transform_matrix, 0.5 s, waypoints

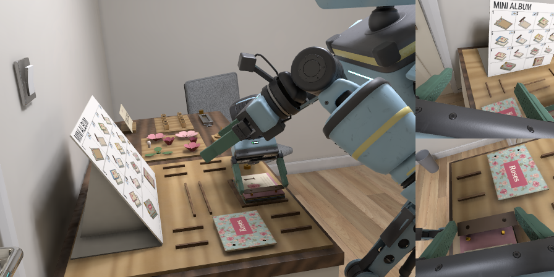R 435 63 59, -8 70 -71, 99 10 -1, 101. L 557 310 257, 77 -27 -58, -34 -94 -1, 110. Base. Camera 604 1015 482, -4 -96 -29, -100 6 -7
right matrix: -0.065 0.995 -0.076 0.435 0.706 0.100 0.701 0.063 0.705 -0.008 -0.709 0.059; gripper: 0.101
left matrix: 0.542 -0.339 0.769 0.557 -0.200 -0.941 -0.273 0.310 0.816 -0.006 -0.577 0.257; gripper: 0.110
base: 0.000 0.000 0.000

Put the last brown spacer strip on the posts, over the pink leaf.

right matrix: -0.065 0.995 -0.076 0.430 0.707 0.100 0.701 0.045 0.705 -0.008 -0.709 0.055; gripper: 0.094
